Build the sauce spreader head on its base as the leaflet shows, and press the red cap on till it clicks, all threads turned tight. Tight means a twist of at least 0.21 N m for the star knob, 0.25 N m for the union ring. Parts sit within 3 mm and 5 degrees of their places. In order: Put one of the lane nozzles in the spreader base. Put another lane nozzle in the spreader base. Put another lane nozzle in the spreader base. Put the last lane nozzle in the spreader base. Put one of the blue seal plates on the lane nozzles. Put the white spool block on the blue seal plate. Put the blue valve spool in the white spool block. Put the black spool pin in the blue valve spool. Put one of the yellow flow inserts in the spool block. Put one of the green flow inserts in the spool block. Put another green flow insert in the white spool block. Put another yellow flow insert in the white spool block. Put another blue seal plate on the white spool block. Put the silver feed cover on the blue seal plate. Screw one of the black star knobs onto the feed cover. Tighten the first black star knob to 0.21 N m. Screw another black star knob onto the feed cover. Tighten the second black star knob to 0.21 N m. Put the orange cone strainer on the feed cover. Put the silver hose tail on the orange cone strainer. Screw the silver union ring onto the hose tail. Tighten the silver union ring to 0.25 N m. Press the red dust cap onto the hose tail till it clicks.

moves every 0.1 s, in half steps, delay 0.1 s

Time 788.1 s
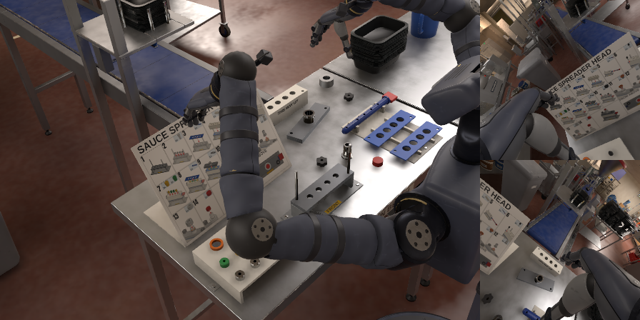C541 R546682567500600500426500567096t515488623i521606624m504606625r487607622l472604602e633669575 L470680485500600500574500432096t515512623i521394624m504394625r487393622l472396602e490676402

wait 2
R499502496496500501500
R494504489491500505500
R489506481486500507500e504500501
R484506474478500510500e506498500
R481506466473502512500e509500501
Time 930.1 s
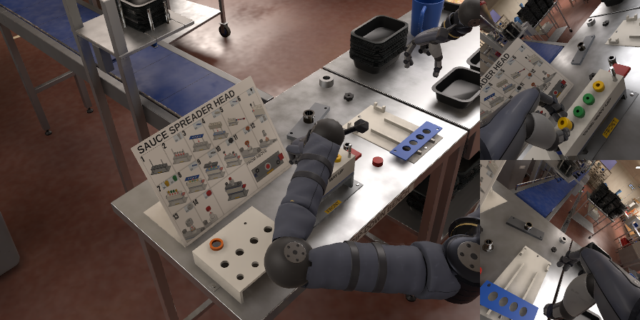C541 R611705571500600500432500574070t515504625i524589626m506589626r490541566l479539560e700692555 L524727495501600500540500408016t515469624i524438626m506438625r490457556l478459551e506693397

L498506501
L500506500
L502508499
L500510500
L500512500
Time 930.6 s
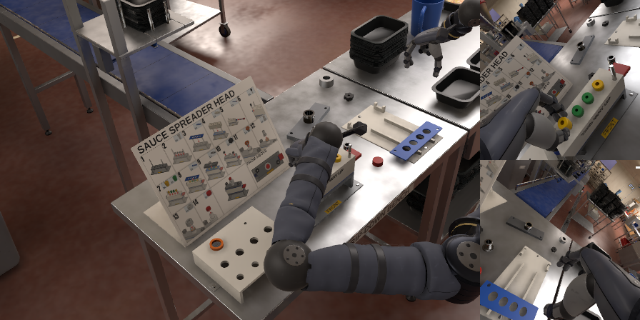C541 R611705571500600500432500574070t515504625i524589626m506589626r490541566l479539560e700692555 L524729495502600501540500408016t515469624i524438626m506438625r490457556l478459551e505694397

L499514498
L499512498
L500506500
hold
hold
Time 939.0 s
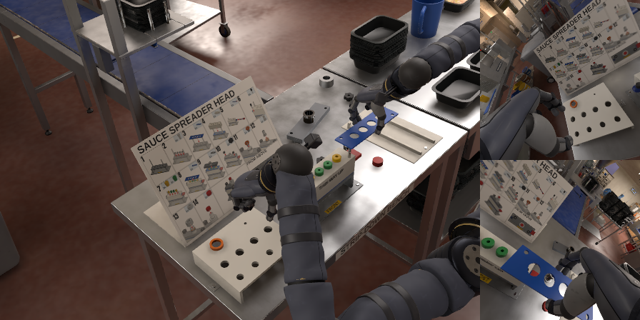C541 R564717525499600501431498573052t515511624i523578625m506578625r490542556l478542551e645669553 L491704442500600499579500439044t515483625i524424626m507424625r490460566l478461560e517697358

R413494438e407486449
R416504439e411496447
R422516443e418504449
R443526459e439510462
R466530476e463512480
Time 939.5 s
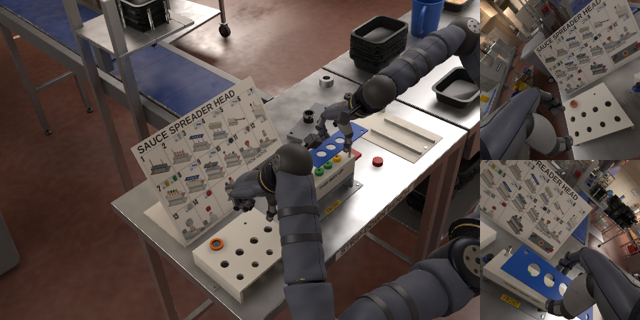C541 R539717507499600501431498572052t515511624i523578625m506578625r490542556l478542551e621666539 L491704441500600499579500439044t515483625i524424626m507424625r490460566l478461560e517697358

R486522490
R494510496
Rt499510499i500494499r500501500
R500500500
hold
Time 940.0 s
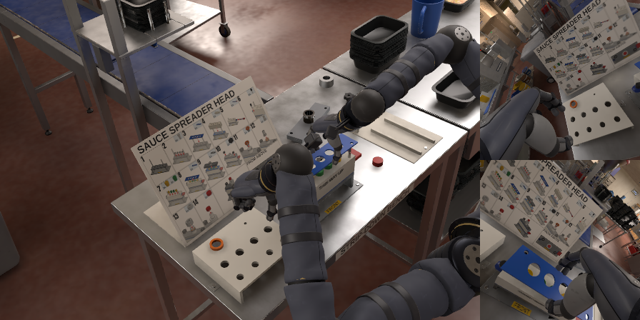C541 R534721504499600501431498572052t515511624i523578625m506578625r490543556l478542551e615668536 L491704442500600499579500439044t515483625i524424626m507424625r490460566l478461560e517697358

hold
R497502503501502497500
R493504505504502494500
Rt501511499i500496500
R498502501
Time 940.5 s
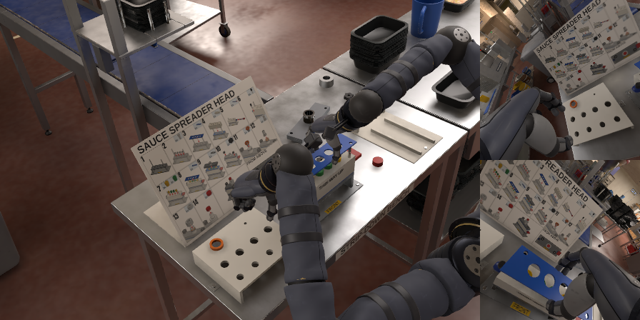C541 R533722504500600503432498573052t514511624i524577625m506578625r490543556l478542551e614668535 L491704442500600499579500439044t515483625i524424626m507424625r490460566l478461560e517697358

R501504502
R503506501
R501504502
hold
R497500499
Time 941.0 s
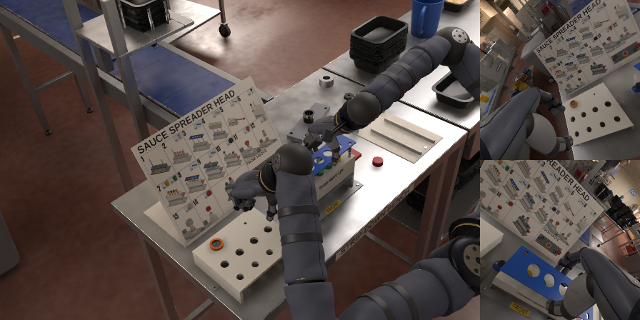C541 R533723505501600503432498573052t514511624i524578625m506578625r490543556l478542551e613668535 L491704442500600499579500439044t515483625i524424626m507424625r490460566l478461560e517697358

R499500496t502511499i499495499
R503500497
hold
R503500501
R501500504
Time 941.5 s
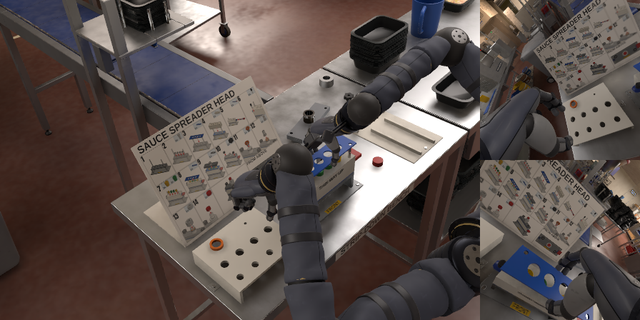C541 R533723504501600503432498573052t515511624i524578625m506578625r490543556l478542551e613669535 L491704442500600499579500439044t515483625i524424626m507424625r490460566l478461560e517697358

R501500502
R500502500
hold
hold
hold
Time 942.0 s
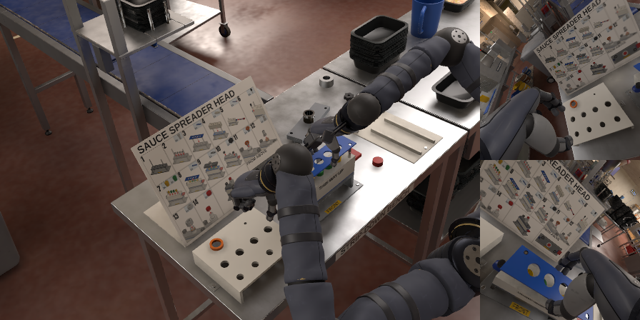C541 R533724505501600503432498573052t515511624i524578625m506578625r490543556l478542551e613669536 L491704442500600499579500439044t515483625i524424626m507424625r490460566l478461560e517697358

R500500500
R500502500
R500504500
R500504500
R500506500
hold
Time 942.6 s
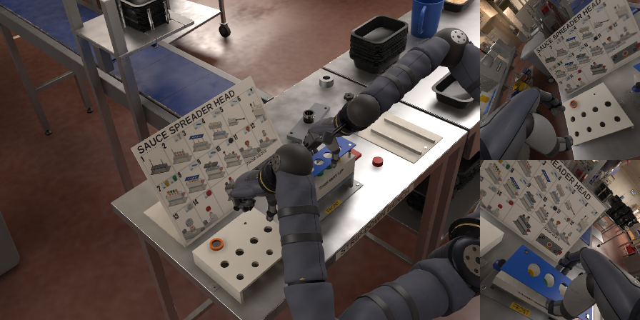C541 R533725505501600503432498573052t515511624i524578625m506578625r490543556l478542551e613669536 L491704442500600500579500439044t515483625i524424626m507424625r490460566l478461560e517697358

R500502500
hold
hold
R501520502
R503538501499500503500
R501538502498500505500
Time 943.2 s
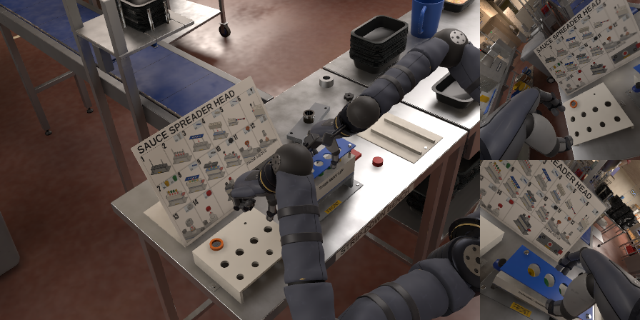C541 R533727505501600503432498573052t515511624i524578625m506578625r490543556l478542551e613670536 L491704441500600500579500439044t515483625i524424626m507424625r490460566l478461560e517697358

R500526500
R502514499e500502500
R502510499e500500500
hold
hold
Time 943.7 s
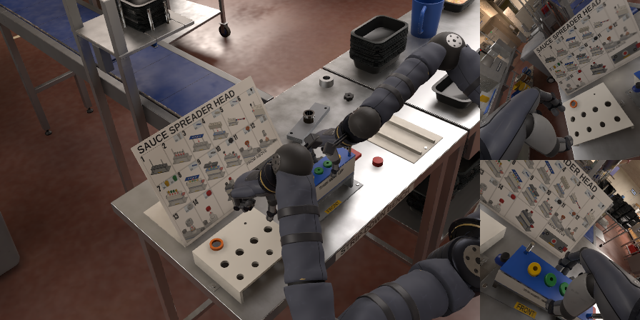C541 R533733505499600502432497573052t515511624i524578625m506578625r490543556l478542551e612673538 L491704441500600500579500439044t515483625i524424626m507424625r490460566l478461560e517697358

hold
R500502500t500506500i500498500m500497500
Rt499500500i500499500m500499500
Rt500498500i500501500m500501500
R501496502t500497500i500503500m500503500
R501478504t501497500i500504500m500504500
R503460509t500493500i500509500m500510500r500499502l500499501
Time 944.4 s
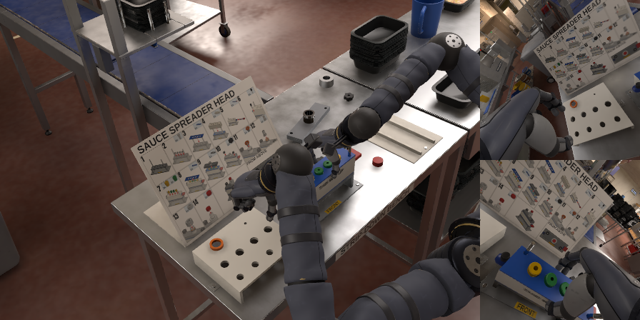C541 R533734505499600502432498573055t515509624i524579625m506579625r490543556l478542551e612673538 L491704442500600500579500439044t515483625i524424626m507424625r490460566l478461560e517697358

R511454536498496501500t500495500i500508500r500500504l501497503
R519458570498492501500t500498500i500506500r500499504l500499504e557490539
R525474591500492500500l500499503
R527490599500492500500t500501500r500497504l500501504
R525502597499490498500r500498504l501499504
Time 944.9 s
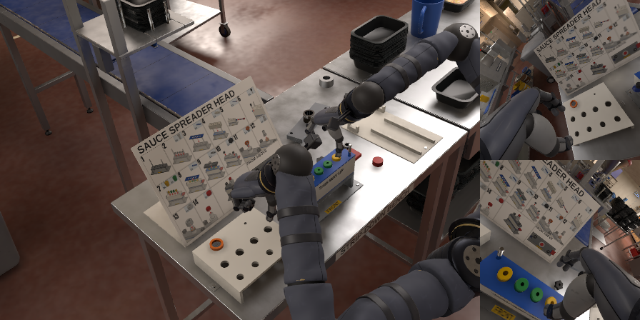C541 R537724518499600502429498570070t515503624i524589625m506589625r490542560l478540555e623671545 L491704441500600500579500439044t515483625i524424626m507424625r490460566l478461560e517697358

R525510597499490498500r500499505l501499504
R525514597500490500500r500500502e561526539
R527518597500490500500r500500501e559526534
R526522595500490500500e556530531
R525526593500492500500e550532526
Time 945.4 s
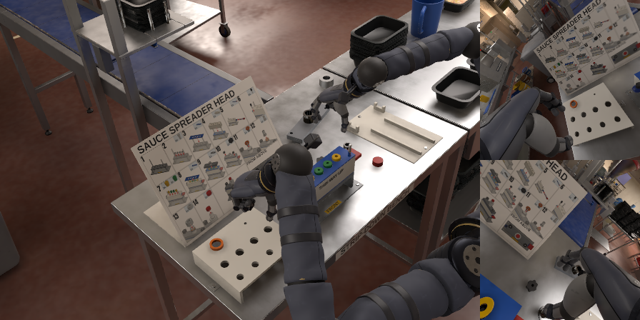C541 R543726544499600501422499563070t515504624i524589625m506589625r490540565l479539559e639678556 L491704442500600500579500439044t515483625i524424626m507424625r490460566l478461560e517697358

R523530592500492500500
R524538589500492500500
R523546585500492500500
R522552577500492500500
R515552554
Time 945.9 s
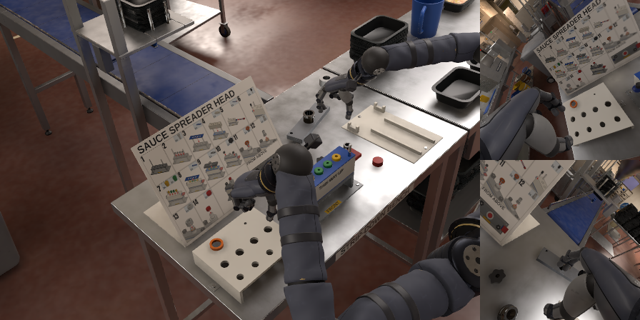C541 R550736568500600500417499556070t515504624i524589625m506589625r490540566l479539560e651688563 L491704442500600500579500439044t515483625i524424626m507424625r490460566l478461560e517697358

R508544529500498500500
R502526510e503506501
R501508502
hold
hold
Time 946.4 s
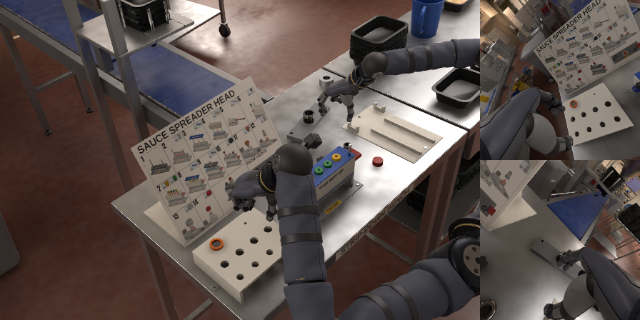C541 R552745576500600500416500554070t515504624i524589625m506589625r490540566l479539560e654693564 L491704442500600499579500439044t515483625i524424626m507424625r490460566l478461560e517697358

B501500500
B509500500
B524500500
L495502504500500500500 B539500502
B547500504
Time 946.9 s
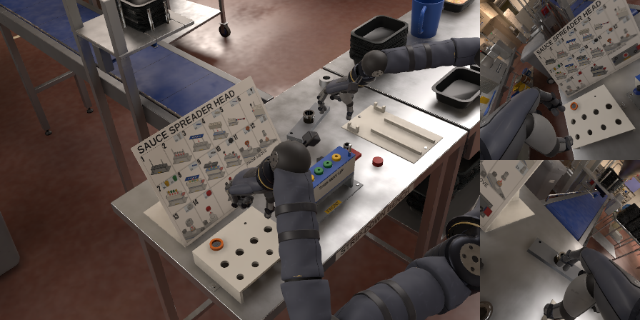C541 R551744579499600501416499555070t515504624i524589625m506589625r490540566l479539560e651693567 L489703444500600500579500438044t515483625i524424626m507424625r490460566l478461560e513697362

B548501504
B540501503
R504494494 B525500501
hold
hold
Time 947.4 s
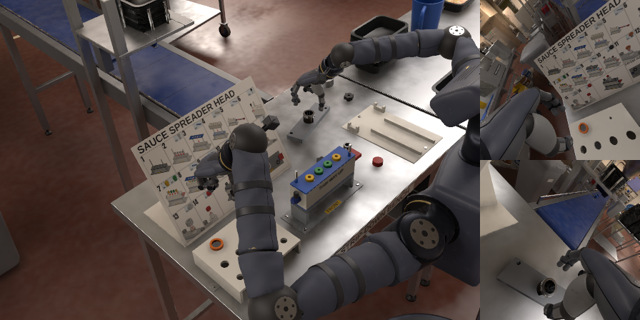C541 R532746594500600500416500554070t515504624i524589625m506589625r490540566l479539560e634693582 L471705459500600499579499439044t515483625i524424626m507424625r490460566l478461560e498697375

hold
hold
hold
hold
hold
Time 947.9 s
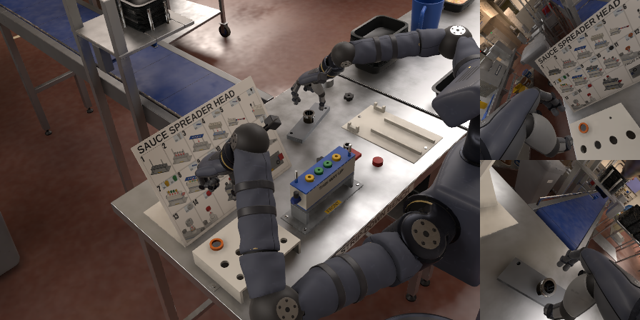C541 R533745593500600500416500554070t515504624i524589625m506589625r490540566l479539560e634693582 L472704459500600500579500439044t515483625i524424626m507424625r490460566l478461560e498698375

hold
hold
hold
R498514501
R500526500
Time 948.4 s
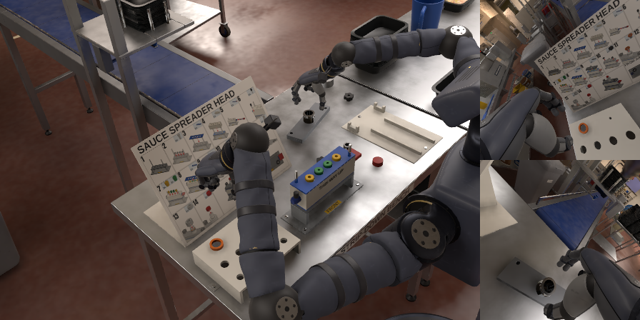C541 R533745594500600500416500554070t515504624i524589625m506589625r490540566l479539560e635693582 L472704459500600500579500439044t515483625i524424626m507424625r490460566l478461560e498698376

R500540500
R500548500
R500552500
R500550500
R500542500
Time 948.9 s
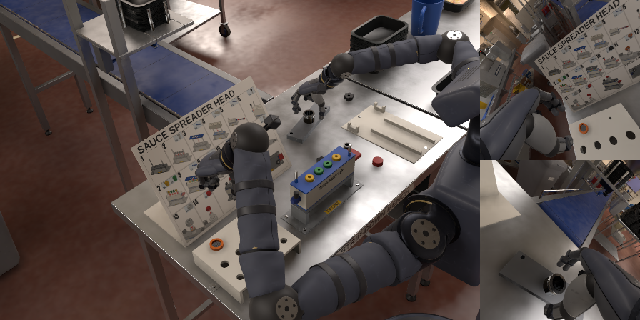C541 R533756594500600500416500554070t515504624i524589625m506589625r490540566l479539560e634698582 L472704459500600500579500439044t515483625i524424626m507424625r490460566l478461560e498698376

R500532500e494506500
R500518500e496500499
hold
hold
hold
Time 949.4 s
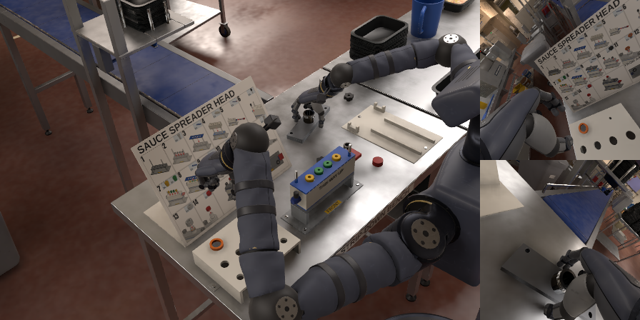C541 R533763594500600500416500554070t515504624i524589625m506589625r490540566l479539560e633700583 L472704459500600500579500439044t515483625i524424626m507424625r490460566l478461560e498698376

Rt500506500i500494500m500495500
hold
Rt500506500i500494500m500495500
Rt500505500i500495500m500495500
Rt500505500i500495500m500495500
Rt500504500i500495500m500495500
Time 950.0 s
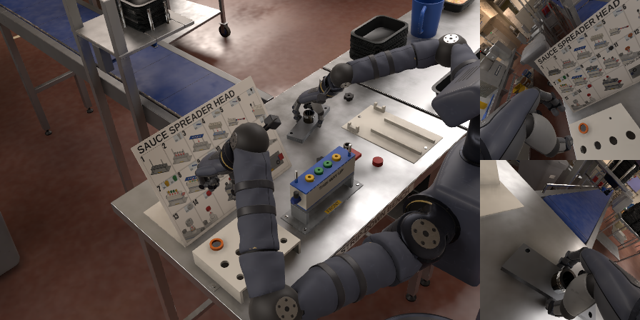C541 R533763594500600500416500554055t515512624i524581625m506582625r490540566l479539560e633700583 L472704459500600500579500439044t515483625i524424626m507424625r490460566l478461560e498698376

Rt500501500i500499500m500499500
Rt501516498i499493499m500493498r500500499l500500499
Rt502532493i498485498m500485496r500500497l501500497
Rt504542487i498478496m500479494
R501488496r500500497l501501497
R502468487t504542486i498476495m499478493r500500497l501500497
R500444464500502500500l500500498
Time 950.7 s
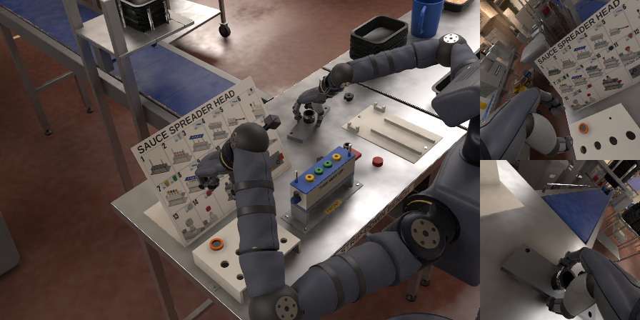C541 R533762593501600500416500554050t515515624i524580625m507580625r490540562l479539556e633700583 L472704459500600500579500439044t515483625i524424626m507424625r490460566l478461560e498698376

R498420437501504502500r500500497l500500498
R500408413501506502500
R502416406500508500500r500501497l500501498e487450488
R500428406500508500500e477452485
R501436408500506500500e475456484
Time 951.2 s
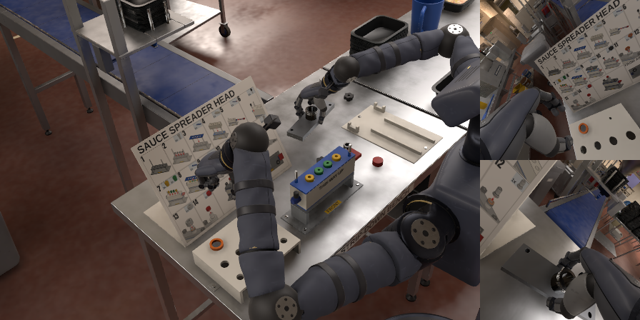C541 R533745574500600500419500559049t515515624i523579625m506579625r490540558l479540553e632691581 L472704459500600500579500439044t515483625i524424626m507424625r490460566l478461560e498697376

R502436406500506500500t504543486r500501499l500501499e470458481
R503438403500508500500e464454477
R502440401500508500500e457452471
R502442399500508500500i499477495r500502499l500501499e455450465
R502446399500506500500e454450461
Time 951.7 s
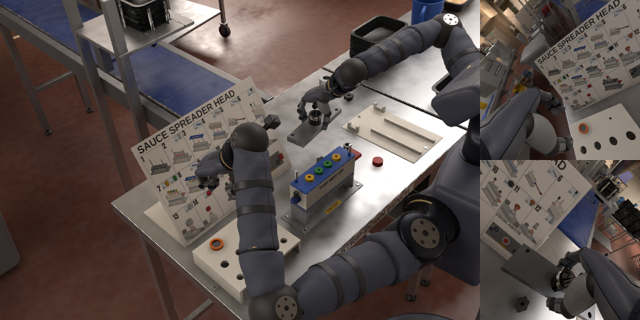C541 R533732552500600500423500564049t515515624i523579625m506579625r490541557l478541552e624680576 L472704459500600500579500439044t515483625i524424626m507424625r490460566l478461560e498697376

R502448401500506500500e452450456
R502450401500508500500e448452451
R503454397499508498500e448452445
R502458395499508498500e446456439
R502466395500508500500e446460434
